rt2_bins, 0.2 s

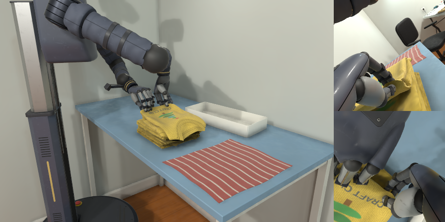R 426 -51 110, 30 -54 -79, -38 69 -62, 1, tips 17 44 122, 22 60 126, 4 60 125, -13 54 122, -27 56 109. L 321 -104 109, 27 -52 -81, -38 72 -58, 0, tips 15 -44 122, 19 -60 126, 4 -59 125, -13 -52 122, -28 -53 109. Base. Camera 252 -1171 442, 15 94 -30, 99 -16 -2

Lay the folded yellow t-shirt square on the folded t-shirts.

0 126 132 125 124 126 128 255 128 128 128 128 128 128 128 128 128 128 128 128 128 128 128 127 132 125 127 128 128 255 128 128 128 128 128 128 128 128 128 128 128 128 128 128 128 128 128 128
